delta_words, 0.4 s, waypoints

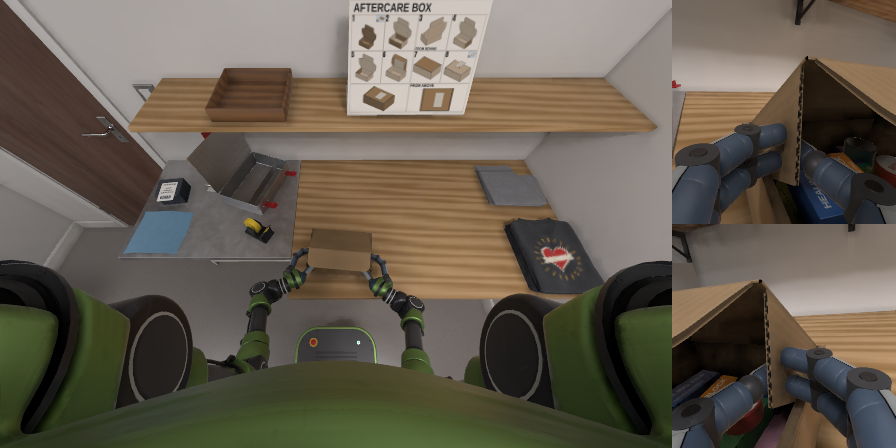R 140 852 331, -27 2 96, 96 3 27, 0, tips 0 -9 144, 12 6 145, -12 7 145. L -111 852 355, 44 2 90, 90 -3 -44, 0, tips 0 8 145, 12 -6 144, -12 -8 145. Base. Head 0 60. Camera 966, 0 87 50, 100 0 0

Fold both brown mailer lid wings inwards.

R near 2 ccw 1 open 5t500496500i500503500m500504500 L left 2 down 2 away 1 tipaway 0t500478487i500518491m500510496 E499500
